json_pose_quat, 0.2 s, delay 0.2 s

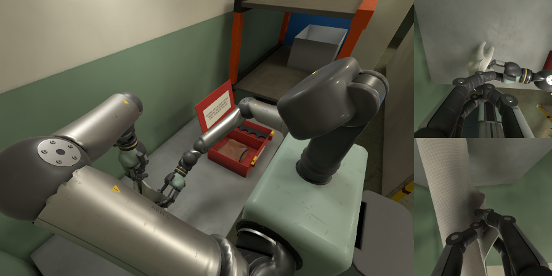R 502 107 237, -2 92 -39, -100 -2 0, 0, tips 0 2 142, 23 -7 143, 0 15 150, -23 -3 143. L 539 123 443, -1 0 -100, 1 -100 0, 0, tips 0 -6 140, 23 12 140, 0 -17 152, -23 6 140. Base. Camera 91 324 1016, 43 -59 -69, -81 -58 -1
{"right": {"position": [0.502, 0.107, 0.237], "rotation": [0.387, -0.595, 0.584, 0.394], "gripper": 0.000, "thumb": [0.000, 0.002, 0.142], "index": [0.023, -0.007, 0.143], "middle": [0.000, 0.015, 0.150], "ring": [-0.023, -0.003, 0.143]}, "left": {"position": [0.539, 0.123, 0.443], "rotation": [0.002, -1.000, -0.005, 0.003], "gripper": 0.000, "thumb": [0.000, -0.006, 0.140], "index": [0.023, 0.012, 0.140], "middle": [0.000, -0.017, 0.152], "ring": [-0.023, 0.006, 0.140]}, "base": [0.000, 0.000, 0.000]}

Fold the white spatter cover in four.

{"right": {"position": [0.507, 0.084, 0.247], "rotation": [0.364, -0.607, 0.603, 0.368], "thumb": [0.000, 0.012, 0.137], "middle": [0.000, -0.002, 0.143], "ring": [-0.023, -0.004, 0.143]}, "left": {"position": [0.542, 0.126, 0.445], "rotation": [0.003, -0.993, -0.119, 0.001], "thumb": [0.000, -0.020, 0.130], "index": [0.023, 0.013, 0.140], "middle": [0.000, 0.014, 0.138], "ring": [-0.023, 0.007, 0.140]}}
